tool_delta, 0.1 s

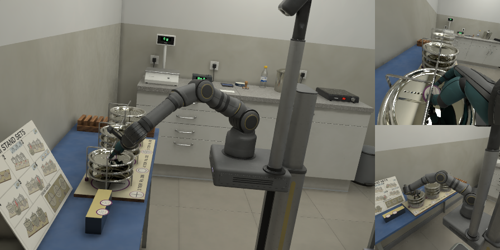R -234 561 1368, -58 81 13, 22 0 98, 13, tips 14 22 104, 12 58 106, 5 36 62. Base. Camera 1511, 3 29 96, 99 -10 0

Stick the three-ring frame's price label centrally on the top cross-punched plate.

R499503503495500496501t499498500i500501500m500500500 B500500500
